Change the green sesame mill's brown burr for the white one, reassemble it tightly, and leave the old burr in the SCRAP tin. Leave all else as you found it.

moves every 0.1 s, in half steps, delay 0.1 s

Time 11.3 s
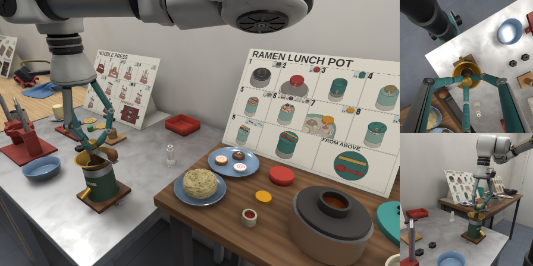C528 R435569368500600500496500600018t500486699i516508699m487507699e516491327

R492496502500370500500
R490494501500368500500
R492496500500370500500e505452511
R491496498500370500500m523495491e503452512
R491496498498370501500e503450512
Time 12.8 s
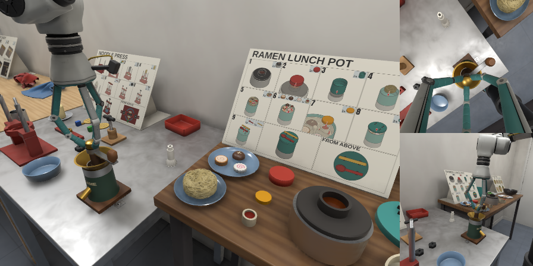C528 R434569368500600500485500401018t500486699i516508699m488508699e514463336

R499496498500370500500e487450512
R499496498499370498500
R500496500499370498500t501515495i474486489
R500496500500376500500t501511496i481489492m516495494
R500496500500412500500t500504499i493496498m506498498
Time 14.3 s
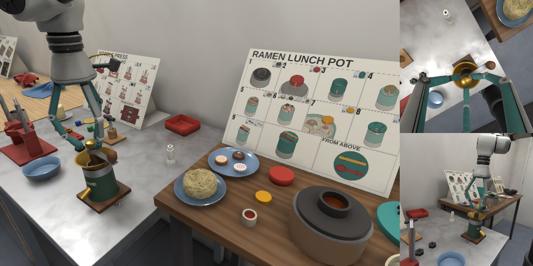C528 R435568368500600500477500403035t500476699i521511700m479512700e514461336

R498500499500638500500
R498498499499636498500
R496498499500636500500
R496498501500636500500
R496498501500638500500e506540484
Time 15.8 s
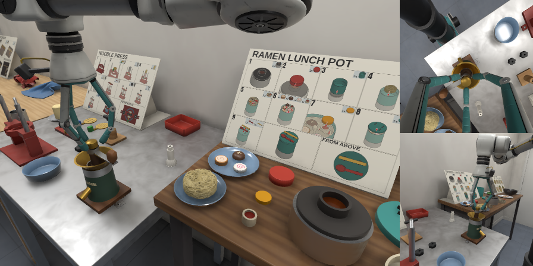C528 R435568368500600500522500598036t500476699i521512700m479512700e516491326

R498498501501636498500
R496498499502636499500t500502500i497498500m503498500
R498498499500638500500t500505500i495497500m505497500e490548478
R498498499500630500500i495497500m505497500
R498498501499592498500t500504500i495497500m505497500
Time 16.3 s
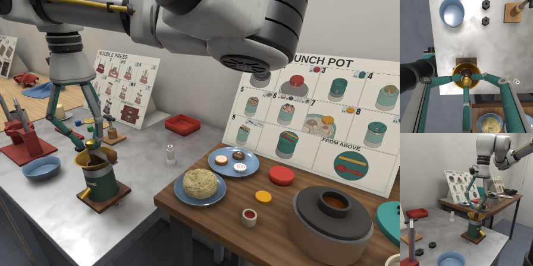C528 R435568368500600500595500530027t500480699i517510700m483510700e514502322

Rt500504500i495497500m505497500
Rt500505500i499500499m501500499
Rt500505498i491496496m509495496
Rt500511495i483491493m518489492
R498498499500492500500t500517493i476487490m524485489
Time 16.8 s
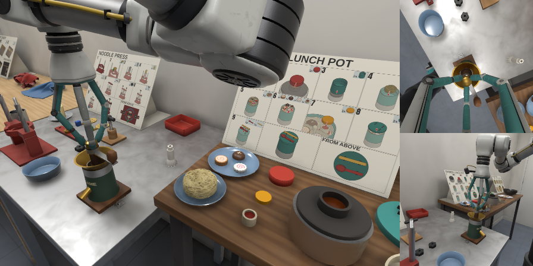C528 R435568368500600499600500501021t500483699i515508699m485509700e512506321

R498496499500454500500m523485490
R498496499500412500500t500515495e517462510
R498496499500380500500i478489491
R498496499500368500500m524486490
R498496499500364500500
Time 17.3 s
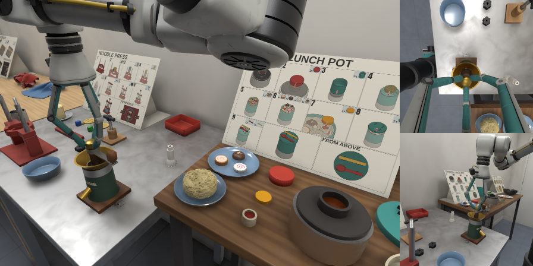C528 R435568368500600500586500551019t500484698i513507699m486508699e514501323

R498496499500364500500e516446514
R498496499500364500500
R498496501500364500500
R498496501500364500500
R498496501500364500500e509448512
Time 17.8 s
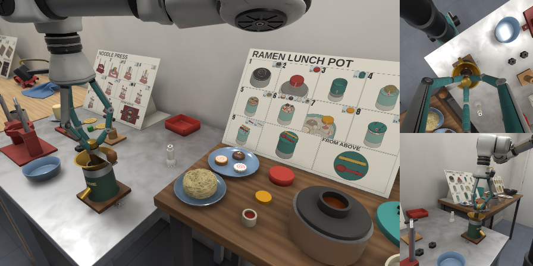C528 R435568368500600500501500600019t500484698i513507699m486508699e516491327

R498496501500364500500
R498496501500364500500
R498496501500364500500
R498496501500364500500
R499496502500364500500
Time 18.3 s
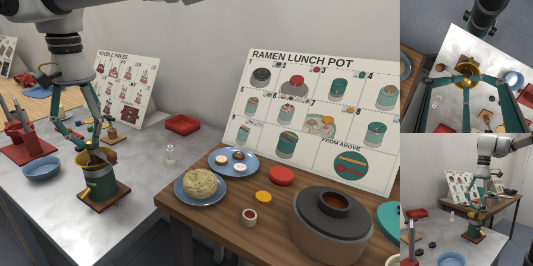C528 R435568368500600500415499552019t500484698i513507699m486508699e517481330

R499496502499364498500e500448515
R496496501499364498500
R496496501500364500500
R496496501500364500500
R496496501500364500500
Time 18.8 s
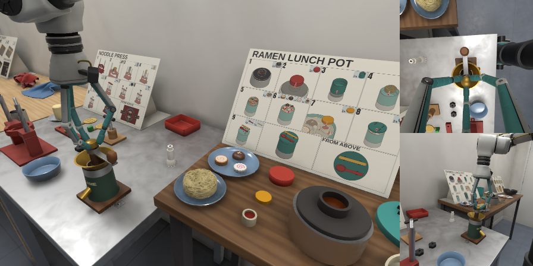C528 R435568368500600500412500453019t500484698i514507699m486508699e516471334

R496496501500364500500
R496496501500364500500e491452513
R496496501500364500500
R496496501500364500500
R496496501500364500500
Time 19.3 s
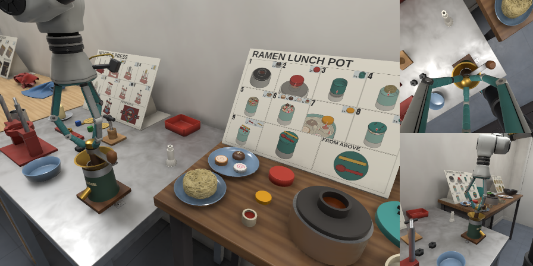C528 R435568368500600500494500400019t500484698i513507699m486508699e514461337

R496496499500364500500i477490491m523486490
R496496499500364500500
R496496499500370500500t500511497i483492494m518490493
R496496499500408500500t500504499i494497498m506497498
R496496499500460500500t500499500i501500500m500501500
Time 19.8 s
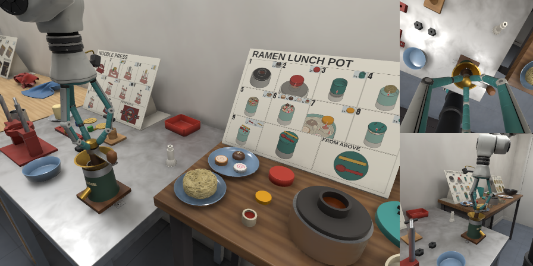C528 R435568368500600500581500442019t500484698i513508699m485508699e510453340

R498496499500530500500t500499500i501500500m499500500
R498496499500586500500t500498500i501500500m499500500e513520488
R498498499500622500500t500498500i501500500m498500500
R498498499500636500500t500495500i504503499m495502499
R498498499500638500500i505504499
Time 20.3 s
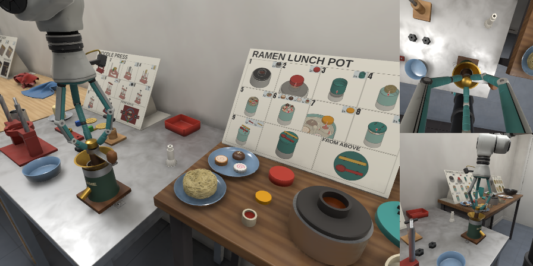C528 R435568368500600500552500414026t500481698i517509700m482510700e511454339

R498498501500638500500t500497501i504503500m498502500
R498498501500638500500i501501501
R498500499499638498500
R498500499499636498500
R498500499499636498500e510540485
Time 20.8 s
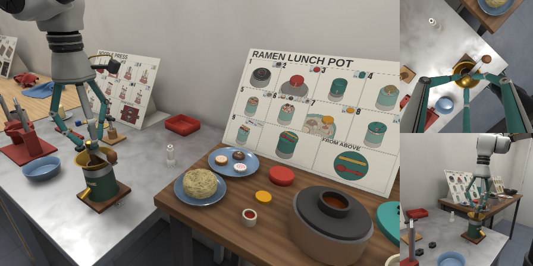C528 R435568368499600500452500412035t500477699i521512700m479512699e515464336

R498498499500638500500
R498498501500638500500
R498498499500638500500t500499500
R496500501500636500500e506540484
R496500499500636500500
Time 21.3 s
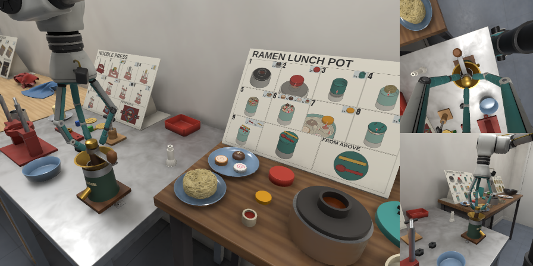C528 R435568368499600500400499497035t500476699i521512700m479512699e517473332

R496498501499638498500
R498498499499638498500
R498498499500638500500
R498498499500638500500e501542481
R498498501500638500500
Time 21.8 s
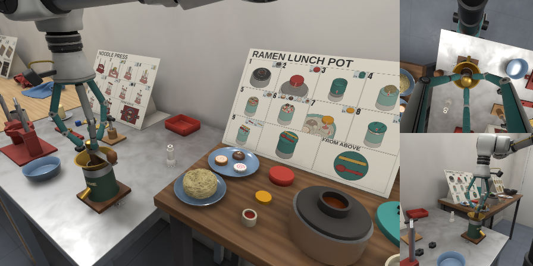C528 R435568368500600500447500585035t500476699i521512700m479512699e517483329

R496498501499638498500
R496500501500636500500
R496500499500636500500e495546481
R498500499500636500500
R498498499499638498500
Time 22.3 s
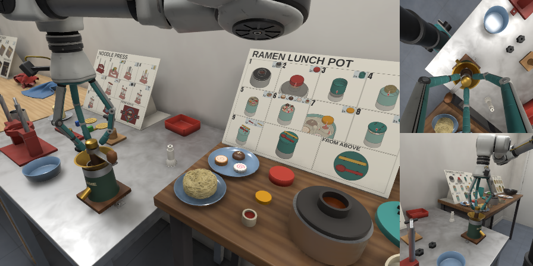C528 R435568368500600500547501589035t500476699i521512700m479512699e516493326

R498498501499638498500t500503500i497498500m502498500
R498498499499638498500t500505500i495497500m504497500e489546480
R498498499501630498500t500505500i495497500m504497500
R498498499501590498500t500505500i495497500m504498500
R496500499502546499500t500505500i495497500m504498500
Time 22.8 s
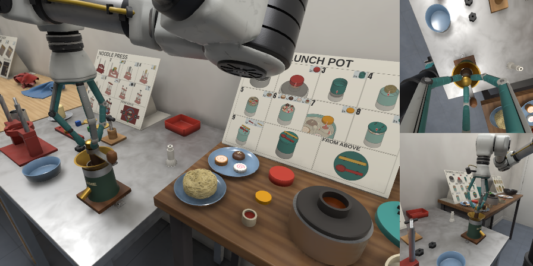C528 R435568368500600499600500507025t500481700i516509700m483509699e513503322

Rt500501500i499500500m504498500
Rt500504498i493497497m505496498
Rt500511496i485492494m513491495
Rt500513496i482490493m516490494
hold
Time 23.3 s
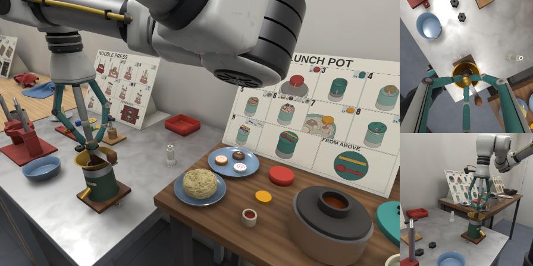C528 R435568368500600500600500495020t500484699i514508699m486509699e512506321

Rm515490494
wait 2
R496496499500454500500
R496496499500408500500
R496498499500374500500i485489494e519448516
R496498499500366500500
R496496499500364500500t500512496i484487493m517491493
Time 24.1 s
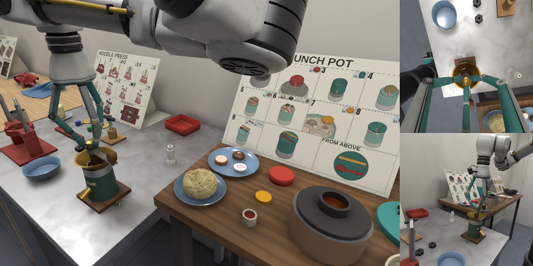C528 R435568368500600500593500537020t500484699i513509699m485508699e514502323

R496498499498362501500t500514495i482486492m520490492
R496498499498362501500t500516495i480485491m522488491e512448515
R498496499500362500500t500516494i479485490m523487490
R498496499500362500500
R498498501500362500500i479485491m523488490
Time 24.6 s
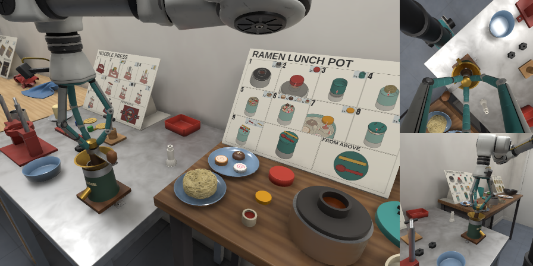C528 R435568368500600500515500599019t500484699i513508699m486508699e516490327

R498496501499364498500e504450515
R496496501500364500500t500511497i486488495m516492494
R498496501500364500500m515492494
R498496501500362500500i486489494
R498498501499362498500e502450514
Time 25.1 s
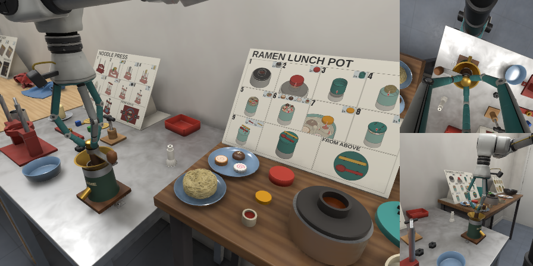C528 R435568368500600500422499563020t500483699i514507700m486508699e517480330

R498498501499362498500
R498498501500362500500
R498498501500362500500t500513496i484488494m516491494
R498498501500362500500
R496498501500364500500t500515495i481487492m517489492e492452515
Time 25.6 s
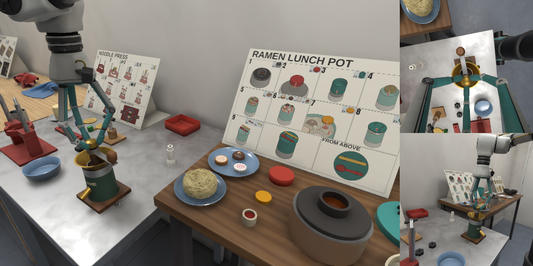C528 R435568368500600500407500464019t500483699i514508700m487508699e516471334

R496498501500364500500t500517494i479486490m519488491
R496498501502362499500i478485490m520487491
R496496501502362499500
R496496501500362500500
R496496501500362500500
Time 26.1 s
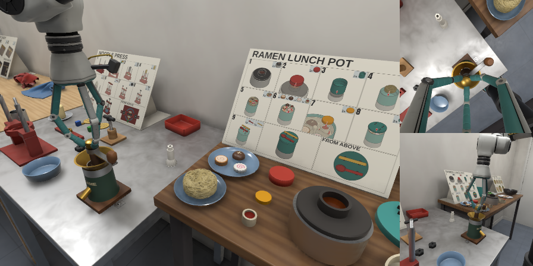C528 R435568368500600500483500401019t500484699i514508699m487508699e513461337

R496498501500362500500
R496496501501362502500
R496496501501370502500t500512496i484488493m515489493
R496496501500408500500t500504499i494496498m505496498
R496496501500460500500t500499500i501500500m500501500
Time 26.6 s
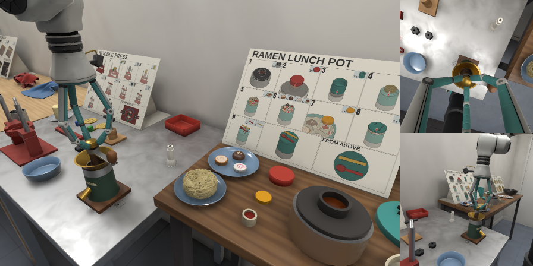C528 R435568368500600500576500435019t500484699i514508699m487508699e510452340

R494496500500530500500t500499500i502500500m500501500
R496496499500588500500t500498500i502500500m500501500e515522488
R498498499500622500500t500498500i502500500m499500500
R498498499500634500500t500495500i504503500m496501500
R498498499500636500500m495502500
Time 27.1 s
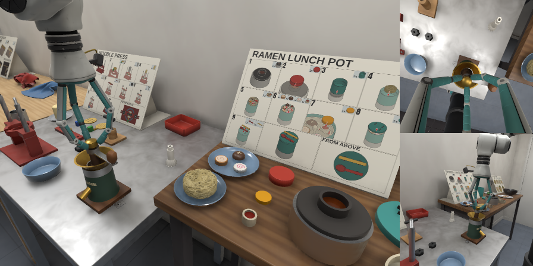C528 R435568368500600500560500420026t500481699i517509700m484511700e511454339

R498500499500638500500
R498500501500638500500t500499501m498500500
R498500499500638500500e512540484
R496498501500638500500t500499500
R496498499499638498500
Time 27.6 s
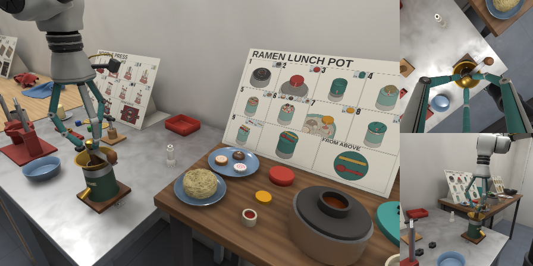C528 R435568368499600500461500408035t500476700i521512700m479512700e515463336

R498498499499638498500
R498498499500636500500
R498500499500636500500e508540483
R498500499500638500500
R498500501500638500500
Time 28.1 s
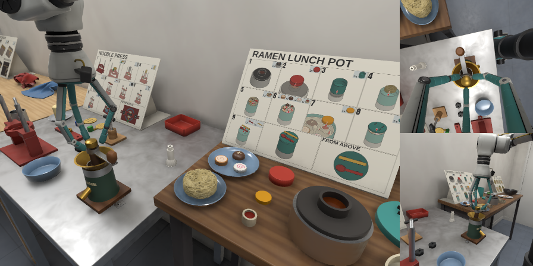C528 R435568368499600500401500487035t500476699i521512700m479512700e516472333

R496498501500638500500
R496498499500636500500
R498498499499638498500e502544483
R498498501499638498500
R498498501500638500500
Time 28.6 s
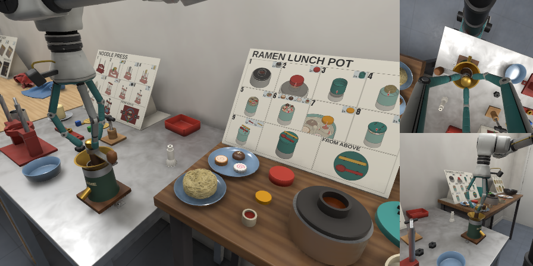C528 R435568368500600500439500579035t500476699i521512700m479512700e517482330

R496500501500636500500e499542482
R496500499500636500500
R498498499499638498500
R498498499500638500500
R498498501502638499500e494546479
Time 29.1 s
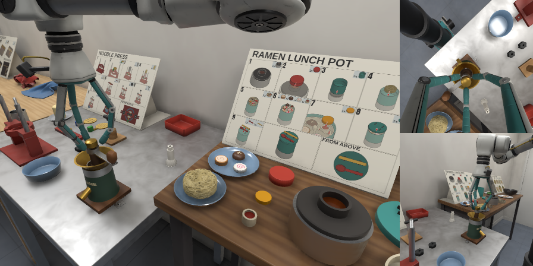C528 R435568368500600499537500593035t500476699i521512700m479512700e516492326

R496500499502636499500t500502500i497498500m503499500
R496500499499636498500t500504500i495497500m505498500
R496498499499630498500t500504500i495497500m505498500
R498498501500592500500t500504500i495497500m504497500e492528486
R498498499500548500500t500504501i495497500m504497500
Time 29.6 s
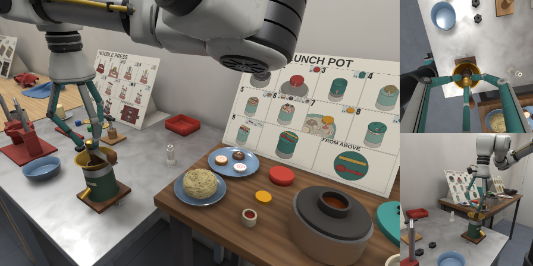C528 R435568368500600500599500516026t500480699i516510700m483510700e513503322

Rt500504500i499499499m500499499
Rt500501500
Rt500507497i489494496m510494496
R498498501500492500500t500512496i481490493m518490494
R498498501500452500500t500510496i482491494m515492495
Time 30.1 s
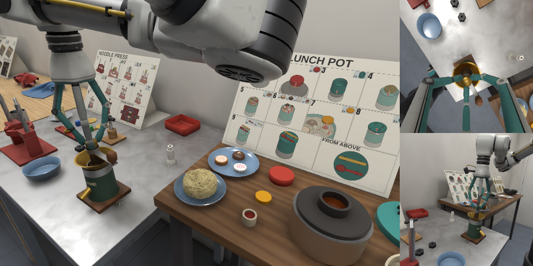C528 R435568368500600499600500495022t500484699i515508700m484509699e513505322

R498496501502408499500t500511496i481490493m517492494
R496496499502378499500m518493494
R496496499500366500500t500512496i482489493m519493494e517448516
R498496501500364500500t500512496m520493494
R498496501500362500500t500513496i480487492m521492493
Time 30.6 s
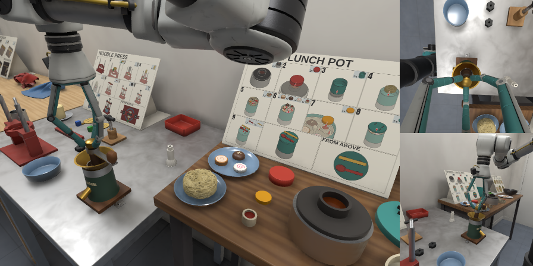C528 R435568368500600500583500555020t500484699i514508699m485508699e514499324

R496496501500362500500t500515495i478487491m523491492
R496496501500362500500t500517494i476486489m525491490e510448514
R496496501500362500500
R496496501500362500500i476486490m525491491
R496496501500364500500
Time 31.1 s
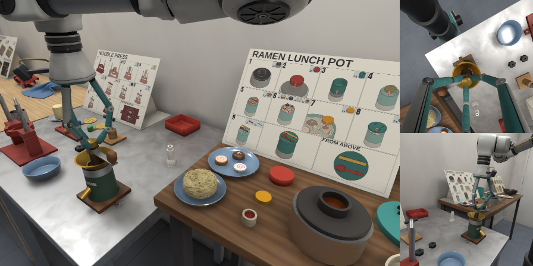C528 R435568368500600500494500600019t500484699i514507699m485508699e516488328

R496496501500364500500e504450514
R496496501500362500500
R496496501500362500500m525492491
R496496501500362500500
R496498499499362498500
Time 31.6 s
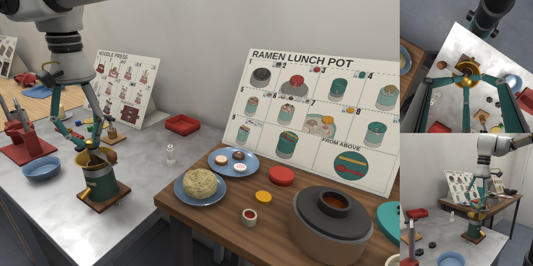C528 R435568368500600501411499545019t500484699i515507700m486508699e517478331

R494498500499362498500
R496498499499362498500i474488489m523491491e497448513
R496498499500362500500
R496498499500364500500
R496498499500364500500
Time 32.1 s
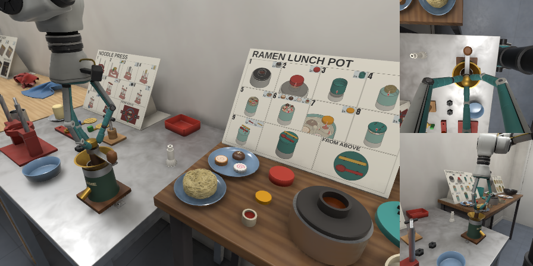C528 R435568368500600500416500445019t500484699i515507700m487508699e515468335

R496498499500362500500
R496498499500362500500
R498498499500362500500
R498498499500362500500
R498498499502362499500
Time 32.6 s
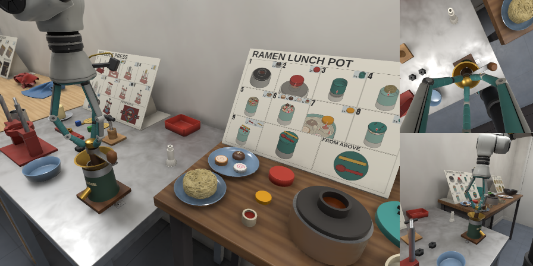C528 R435568368499600500504500400019t500485698i515507700m487509699e513459338

R498498501502362499500i473489489
R498496501502370499500t500512496i480491493m518493494
R498496501500408500500t500504499i493497498m506498498
R498494501500460500500t500499500i501499500m501500500
R498494501500528500500t500499500i502500500m500501500e505500495
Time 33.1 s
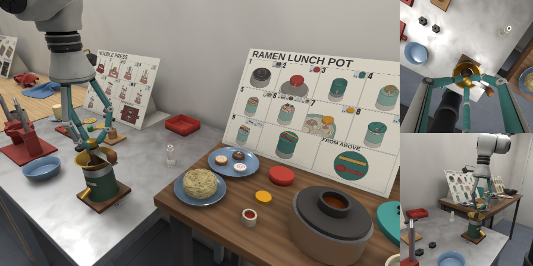C528 R435568368500600500585500447020t500485699i515508700m486509699e510451340

R498496501500582500500t500498500i502500500m500501500
R498496499500616500500t500498500i502501500m499501500
R498498499500626500500t500495500i505503499m496502499
R498498499500628500500i504503499m495501499
R498500499500628500500t500497501i502502500
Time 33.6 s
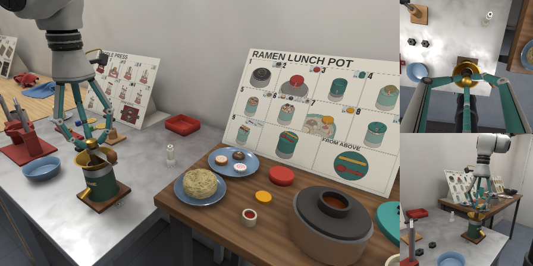C528 R435567368500600500546500411028t500480699i519510700m483511699e512454339

R498498501500630500500m498500500
R496498499499630498500t500499500
R496498499499630498500t500499500e510534489
R498500499499628498500
R498500501500628500500
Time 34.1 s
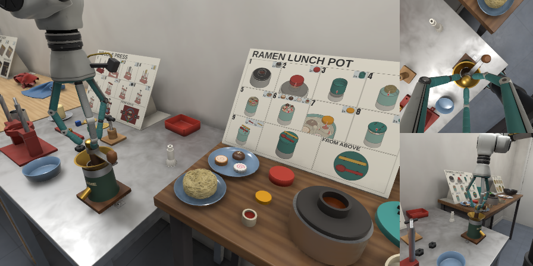C528 R435567368500600500452500412035t500476699i521512700m479512699e514463336

R498500499500628500500
R498498501500630500500
R496498499500630500500
R496498501500630500500e505536486
R498498499499630498500
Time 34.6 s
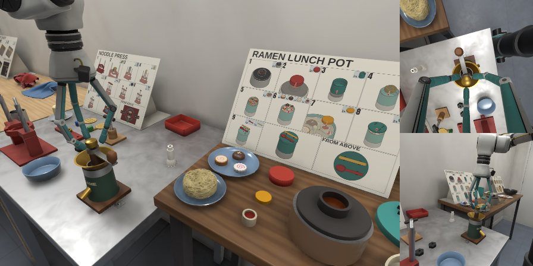C528 R435567368499600500400499491035t500476700i521512700m479512699e516472333

R498498501499628498500
R498500499500628500500
R498500501500628500500
R498500499500630500500t500503500i497499500m501499501
R496498499500630500500t500505500i495498500m503498501e500538484
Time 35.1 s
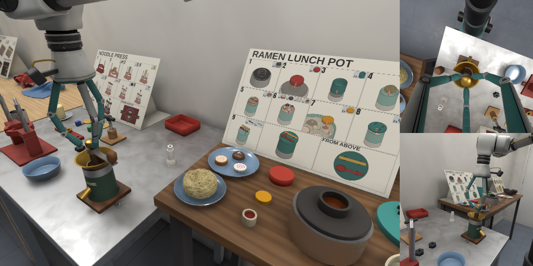C528 R435567368500600500437500577035t500476700i521512700m479512699e517481330

R496498499500622500500t500505500i495497500m504498500
R496498501499586498500t500505500i495497500m505497500
Rt500505500i495497500m505497500
Rt500501500i499500500m505497500
R498498501502502499500t500505498i493497497m505497498
